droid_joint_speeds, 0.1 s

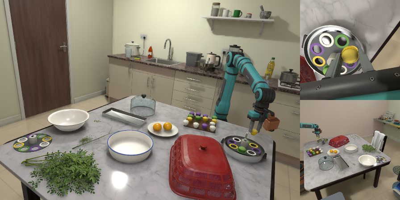R joints -51 -1 108 0 73 -9, 427 445 128, 0 0 -100, -86 51 0, 39. Base. Camera 1602 875 654, -59 -73 -34, -79 60 9

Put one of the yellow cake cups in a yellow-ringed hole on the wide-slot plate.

[0.01, 0.08, 0.05, 0.00, -0.16, -0.08, 0.67, 0.000, 0.000, 0.00]
